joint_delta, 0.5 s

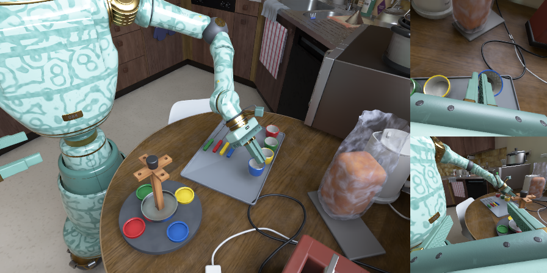R joints 30 48 -34 108 -68 79 -110, 375 -107 263, -22 97 -7, 97 22 11, 110. L joints 48 69 -71 98 29 -51 -85, 544 457 85, 70 22 -68, 30 -95 0, 5. Torso joints 326. Base. Camera 938 8 648, -65 41 -64, 52 85 1

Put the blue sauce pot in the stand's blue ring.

L584440460493583576273495
